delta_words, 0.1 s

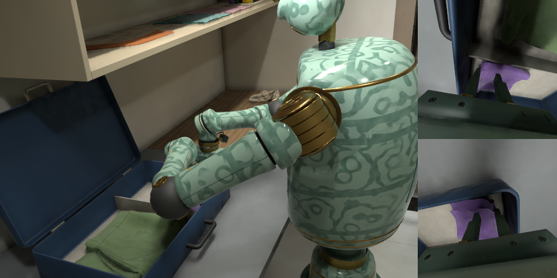R -54 670 1200, -6 100 -7, 91 2 -40, 30. L -99 672 1095, 10 95 30, -92 -3 40, 30. Base. Camera 748, -3 39 92, 100 9 0

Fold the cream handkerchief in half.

R up 36 away 8 tipaway 1 tipleft 3 open 15 L left 6 up 36 near 9 tipaway 1 tipleft 3 open 15 B500500500
